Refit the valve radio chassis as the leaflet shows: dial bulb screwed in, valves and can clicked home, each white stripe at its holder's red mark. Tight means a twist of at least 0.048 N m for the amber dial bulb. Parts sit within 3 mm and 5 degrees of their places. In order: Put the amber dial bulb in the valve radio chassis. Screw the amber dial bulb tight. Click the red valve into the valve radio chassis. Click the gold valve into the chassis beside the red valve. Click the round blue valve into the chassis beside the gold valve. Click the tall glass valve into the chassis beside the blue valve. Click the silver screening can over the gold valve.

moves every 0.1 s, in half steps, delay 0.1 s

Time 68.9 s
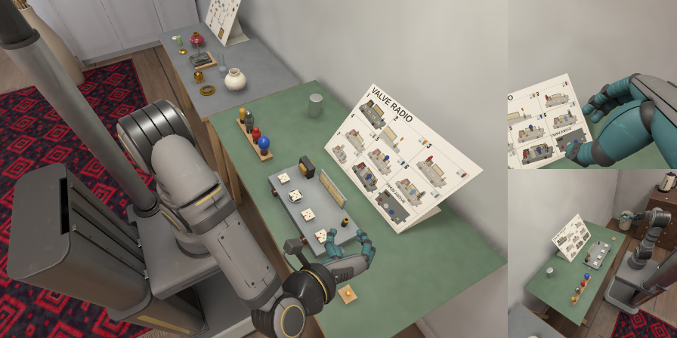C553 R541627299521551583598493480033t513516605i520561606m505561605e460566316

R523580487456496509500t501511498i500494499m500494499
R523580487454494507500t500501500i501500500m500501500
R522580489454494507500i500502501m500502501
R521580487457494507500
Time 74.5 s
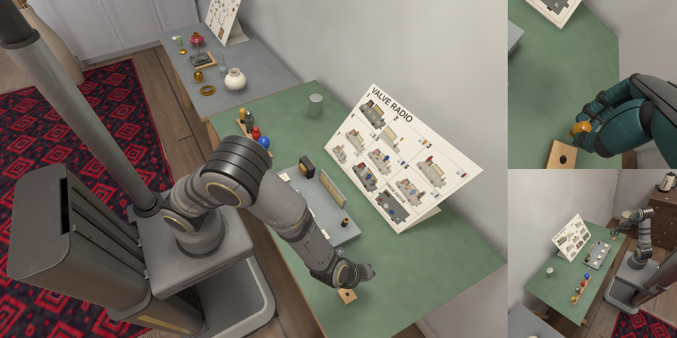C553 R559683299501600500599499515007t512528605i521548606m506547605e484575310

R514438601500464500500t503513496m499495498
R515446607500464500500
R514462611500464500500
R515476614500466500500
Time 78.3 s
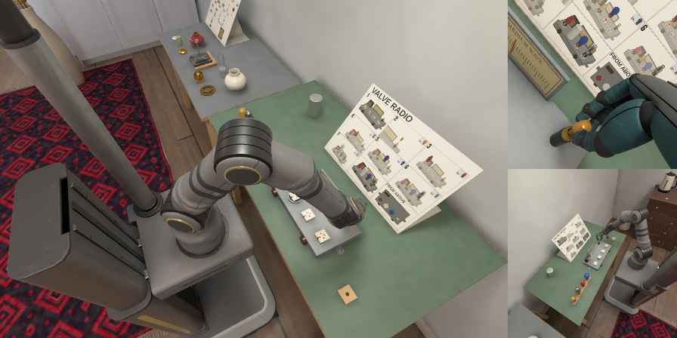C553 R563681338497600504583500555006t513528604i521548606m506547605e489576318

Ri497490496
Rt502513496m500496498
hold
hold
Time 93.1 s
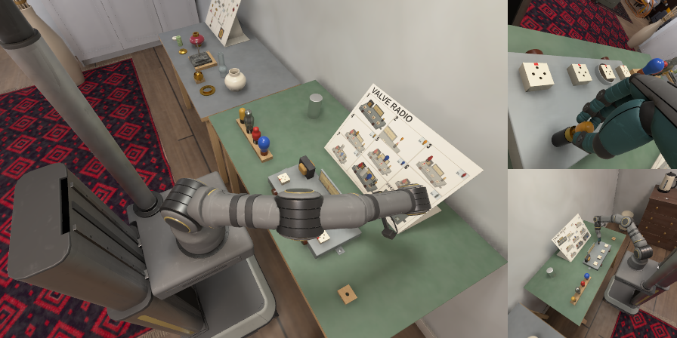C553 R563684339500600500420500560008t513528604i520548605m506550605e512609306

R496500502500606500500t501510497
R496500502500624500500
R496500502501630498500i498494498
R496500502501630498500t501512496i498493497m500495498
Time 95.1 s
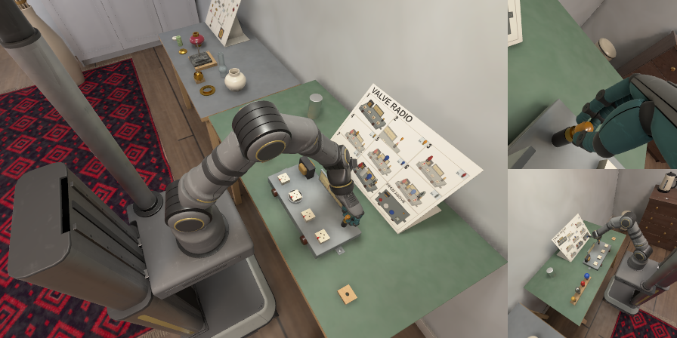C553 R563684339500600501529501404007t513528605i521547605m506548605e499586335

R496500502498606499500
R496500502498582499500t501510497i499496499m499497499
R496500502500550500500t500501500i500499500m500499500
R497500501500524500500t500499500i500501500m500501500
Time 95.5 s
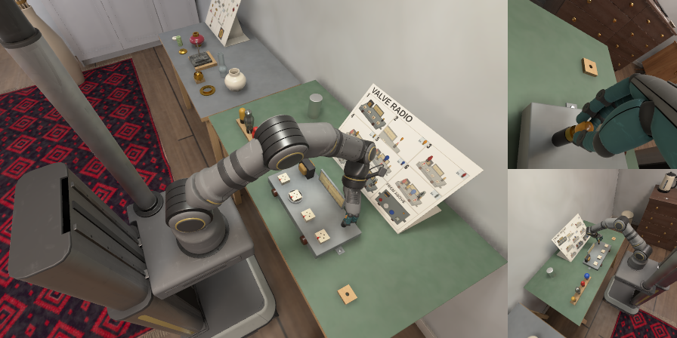C553 R563684339500600500467500405007t513528604i521548605m505549605e506595337

Rt500498500
R497502501500490500500t500498499i500502499m500502499
R496502502500462500500t500498500i500502500m500502500
R496500502500428500500t500496500i500507500m500506500
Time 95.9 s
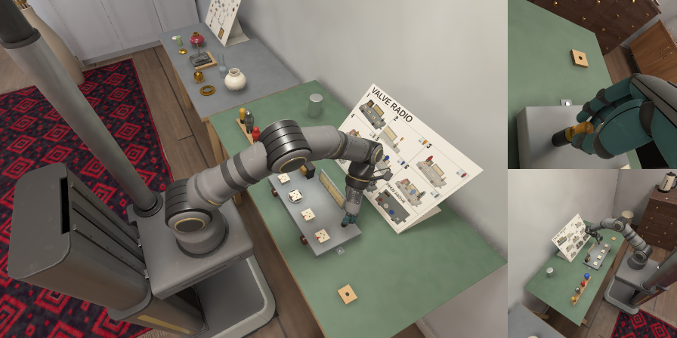C553 R563684339500600500465500406012t512526604i521549605m505551605e506595337

R496500502501398498500i499506500m500505500
R497500501500380500500t501498500m500503500
R496500499500372500500
R496500502498370499500t500501500
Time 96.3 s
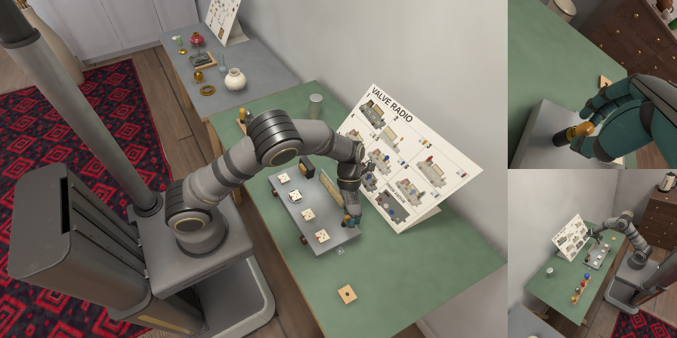C553 R563684339500600500525500403020t513522605i520555605m505556605e498584335

R496500502501370498500
R496500502501370498500
R496500499500372500500
R493500500500376500500e488490446
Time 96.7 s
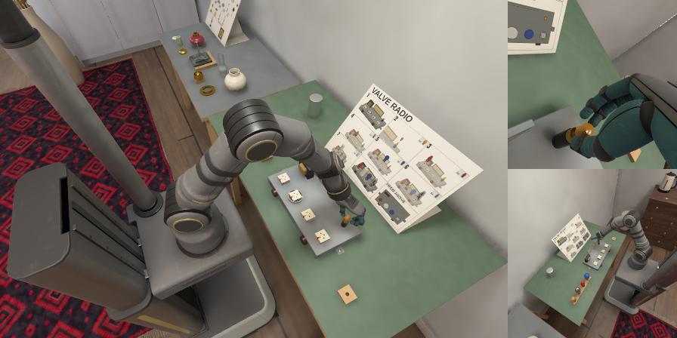C553 R564684339500600500587500451020t512523605i520555605m506556605e489576329

R492502502502380501500
R491504499502384501500
R494504498502380501500
R498500496503376499500e527560361
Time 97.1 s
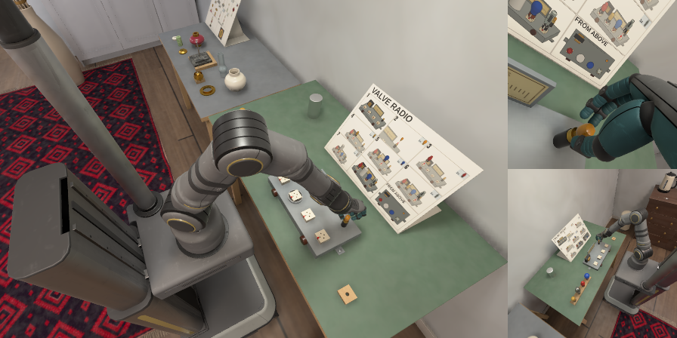C553 R563684339499600499599501514020t512523605i520555605m506556605e488575319

R502496497503372499500
R502494497504372498500
R502496497504372498500
R501498496503372499500
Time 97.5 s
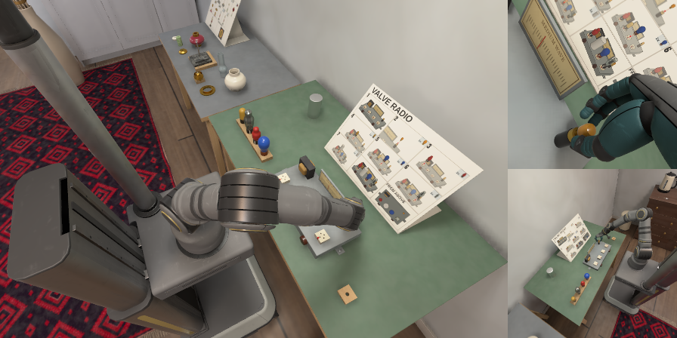C553 R563684339500600499552501585020t512523605i520555605m506556605e493587297

R499500497502370501500
R498502499500370500500
R498502499500370500500
R497500501500372500500t500503500i500499500m500498500
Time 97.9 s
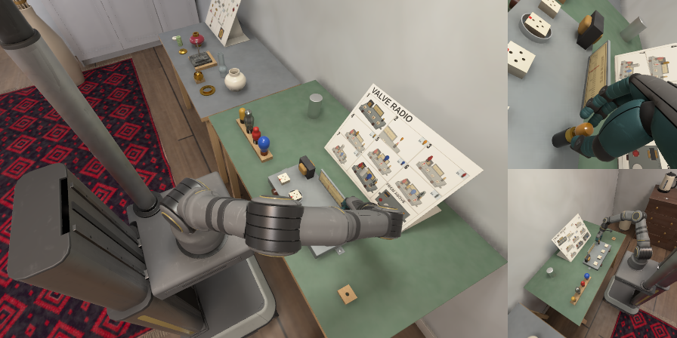C553 R563684339500600500475500597020t512523605i520555605m506556605e504600298

R497500501502388501500t500505500i500497500m500495500
R496500502501408503500t500505500
R496502502499442502500t500505500i500496500m500495500
Rt500500499i500496500m500495500
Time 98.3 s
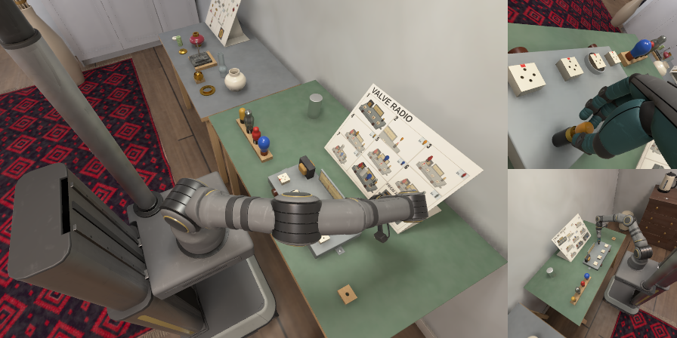C553 R563684338499600500420499560012t513527605i520553605m506551605e512610307

Rm500501500
R493500503501500498500i500496501m500501500
Ri500496500
Rt500499501i500495500
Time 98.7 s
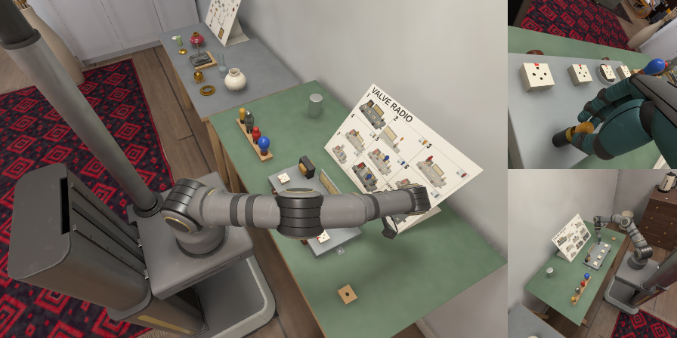C553 R563684339499600500416500555011t513526604i520549606m506551605e513610308

R496500502t500501500i499498499m500498499
Rt500506499i499497499m500496499
R494500501500502500500t500509497i499496498m500496498
R494500501500524500500t501509497i499494497m499496498
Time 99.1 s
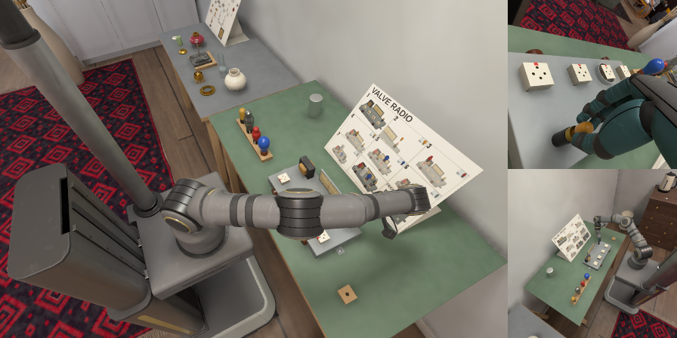C553 R563684339500600500417500555009t513527604i520548606m506550605e513610308

R496500502500552500500t501510497i498493497m499495498
R496500502498586499500t501511497
R496500502499610497500i498493498m500495498
R496500502501626498500t501512496i498492497m500495498
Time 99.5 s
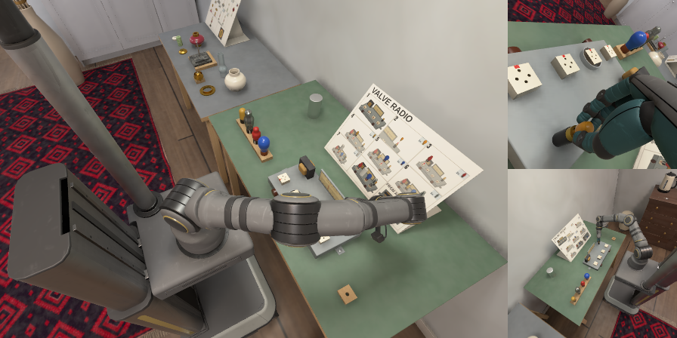C553 R563684339500600499448501585007t513528604i520548605m505549605e508604301

R497500501501630498500
R499500502503632499500t501514496i498491497m500494498
R499500502501630498500t501516494m500494497
R497500501501630498500t501517494i498490496m500494497
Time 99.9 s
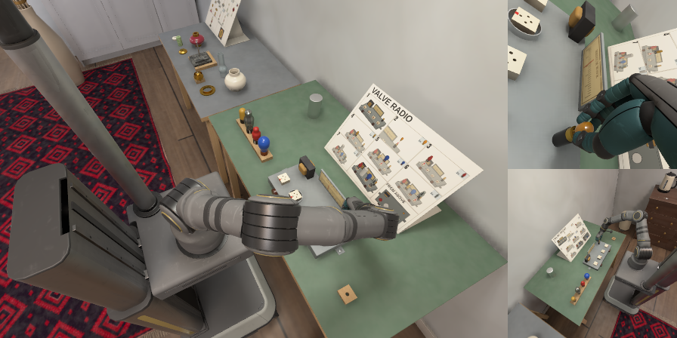C553 R563684339500600500525500597007t513528604i520547605m505548605e496591296

R497500501500630500500i498491496
R497502501500630500500
R497502501500630500500
R497502501498626499500
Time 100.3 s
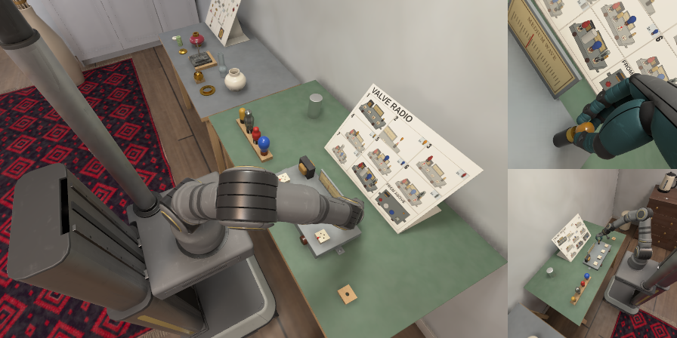C553 R563684339499600500587501549007t512528604i520546605m505549604e489580305

R497500501499620497500e504474640
R500498500498616496500e507492621
R498498499498616496500
R498500499497620501500
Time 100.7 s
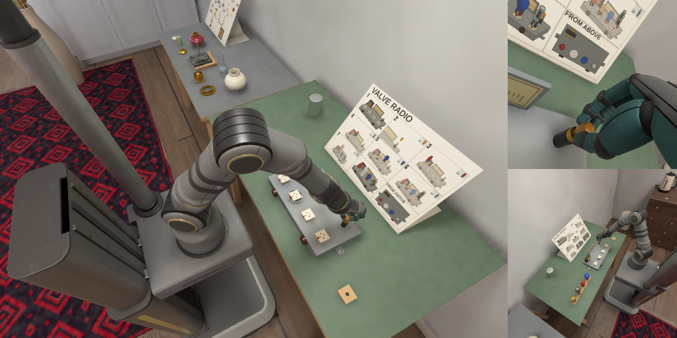C553 R563684339501600501598500478007t512528604i520546605m506548604e488575326

R498500499499624502500
R496500499499628502500
R494500501499630502500
R496500502499630502500
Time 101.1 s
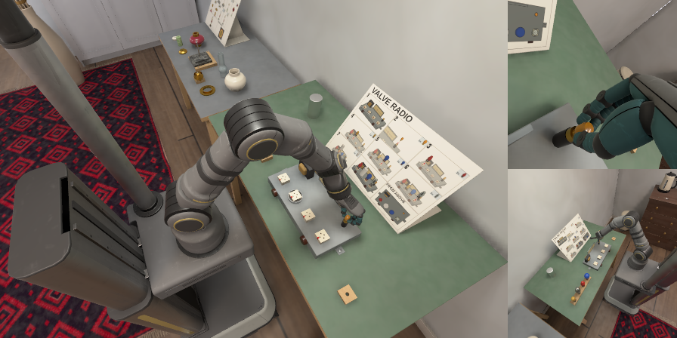C553 R563684339500600501554500416007t512528604i520546605m506548604e495581334

R496502502499630502500
R496500502500622500500
R496500502500604500500
R494500501500578500500t502509497i499495498m500496498
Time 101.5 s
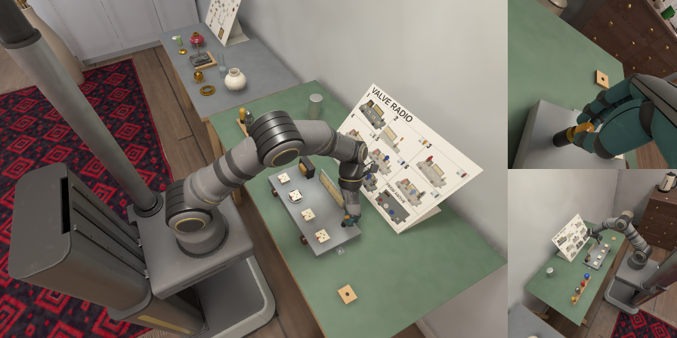C553 R563684339500600500482500402007t512528604i520547605m506549605e504592337

R494500501500546500500t500501500i500499500m500499500
R496500502500522500500t500499500i500501500m500501500
R496500502t500498500i500501500m500501500
R496502502500488500500t500498500i499502500m500502500
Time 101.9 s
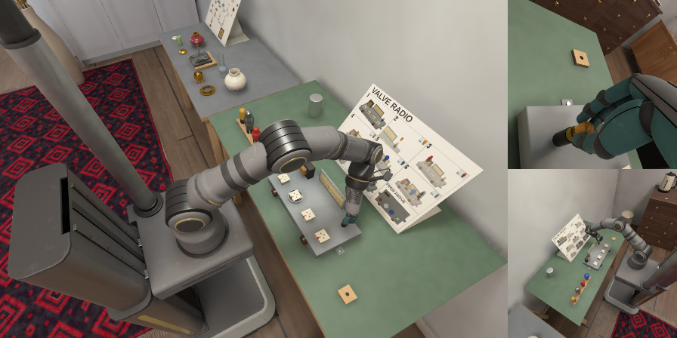C553 R563684339500600500461500408011t512526604i520549605m506550605e507596337

R496502502500458500500t500497500i499502500m500502500
R496500502500424500500t500497500i499504500m500504500
R496500502498396499500i500504499
R496500499498378499500
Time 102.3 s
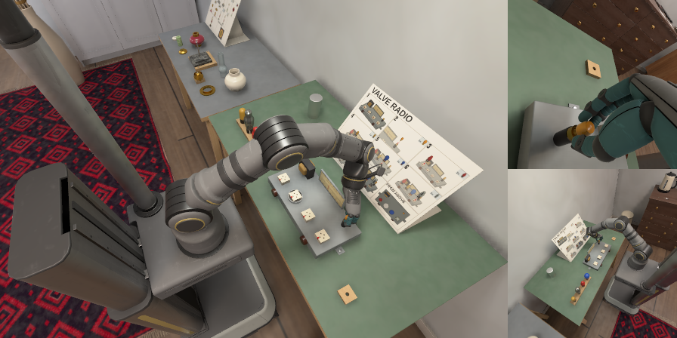C553 R563684339500600500498500400017t512523604i519552605m506554605e503590336

R496500499498372499500i501503500
R496498499500370500500t501500500m500501500
R496500502500370500500
R496500502500370500500
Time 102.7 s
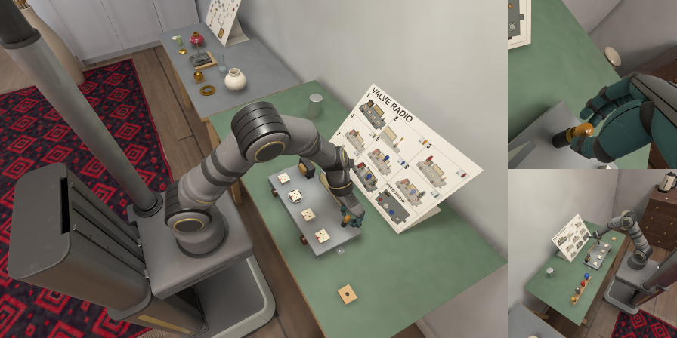C553 R564684339500600500570500429019t512523604i520555605m506555605e493579332

R496500502501372498500
R494502501502376501500e490490443
R490504500502380501500
R491504499501384503500
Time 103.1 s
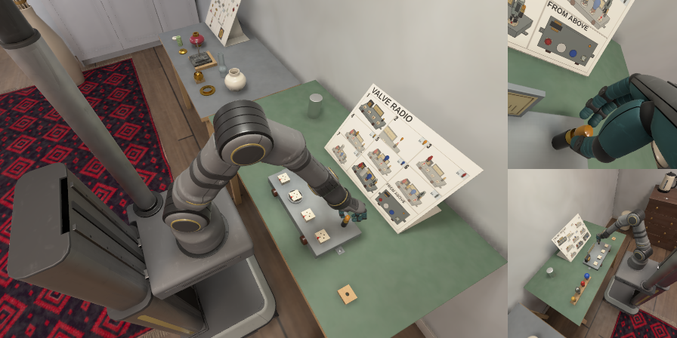C553 R563684339500600499600500498020t513523604i520555605m506555605e488575323

R495502497502382501500
R498498496503376499500
R501496496504372498500e532574382
R502496494504370498500
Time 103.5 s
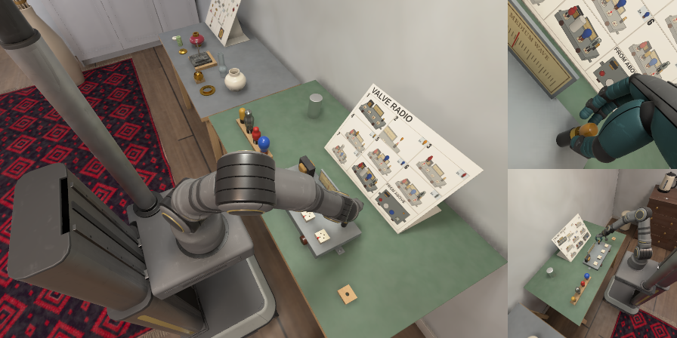C553 R562685339499600499574502567020t513523604i520555605m506555605e490582300

R502498497504370498500
R501498498503370499500
R501500498502372501500
R500500500500372500500
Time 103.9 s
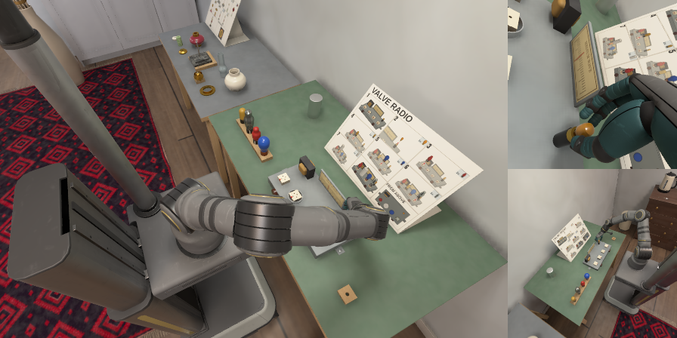C553 R563684339500600500502500600020t513523604i520555605m506555605e499595295

R498500499500372500500
R497500501500374500500t500503500i500498500m500498500
R497500501500388500500t500505500i500495500m500495500
R496502502499410502500
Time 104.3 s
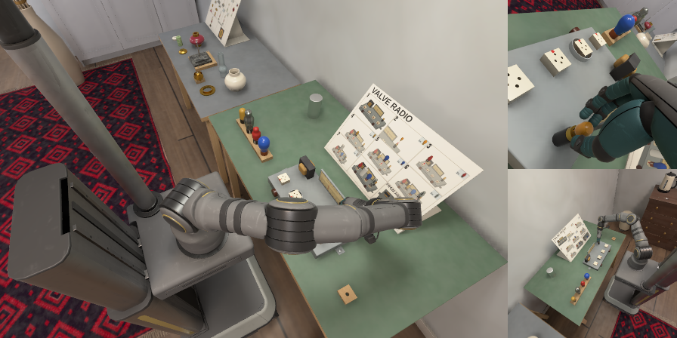C553 R563684339500600500432500573016t513525604i520553605m506553605e510607303

R494500501499444502500t500504500i500495500m500495500
Rt500499500i500495500m500495500
Ri500495500m499500500
Ri500494500m500501500
